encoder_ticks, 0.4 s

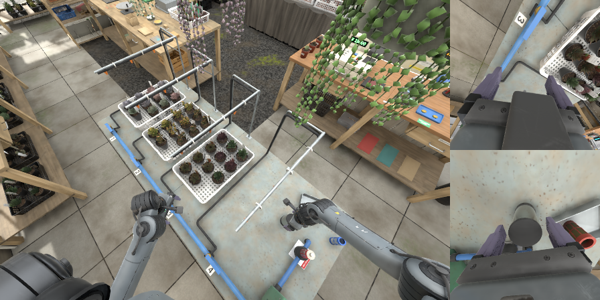R joints 63 32 -117 72 -45 -10 -122, 440 -256 89, 0 0 -100, 96 -29 0, 84. L joints -34 -5 5 134 37 -96 50, 234 289 250, 9 -8 -99, 99 5 9, 94. Torso joints 687. Base. Camera 220 26 1002, 45 19 -87, 40 -92 0
2765,2409,721,2864,1541,1934,664,84,1662,1989,2102,3570,2465,954,2612,94,687,0,0,2048

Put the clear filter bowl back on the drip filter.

2747,2391,719,2828,1557,1942,655,84,1662,1988,2102,3570,2465,954,2611,94,687,0,0,2048
